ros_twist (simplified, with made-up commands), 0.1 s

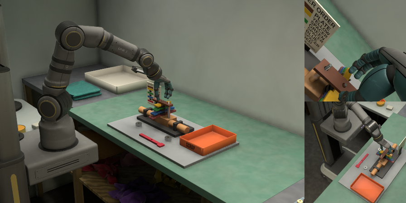R 512 -79 146, 0 0 -100, 100 0 0, 33, tips 13 16 104, 20 62 105, 5 62 105. Base. Camera -522 -1301 711, 59 73 -34, 78 -63 -1

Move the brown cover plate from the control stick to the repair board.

twist: {linear: {x: 0.002, y: -0.001, z: -0.015}, angular: {x: 0.00, y: 0.00, z: 0.00}}
gripper: {position: 0.025}
thumb: {thumb_x: 0.000, thumb_y: 0.020, thumb_z: 0.000}
index: {index_x: 0.000, index_y: -0.020, index_z: 0.000}
middle: {middle_x: 0.000, middle_y: -0.030, middle_z: 0.000}
cmd_vel: {linear: {x: 0.000, y: 0.000}, angular: {z: 0.00}}
